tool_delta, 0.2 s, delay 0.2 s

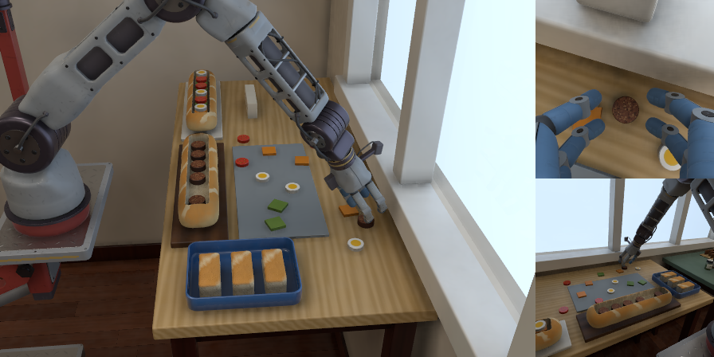R 220 725 1034, 43 88 19, 41 0 -91, 47, tips 18 -32 146, 18 31 146, -18 31 147, -18 -31 147. Base. Camera 779, 0 54 84, 100 0 0

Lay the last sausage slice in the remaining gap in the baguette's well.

R504501507484497531501t500500500i500500500m500500500r500499500 B500500500
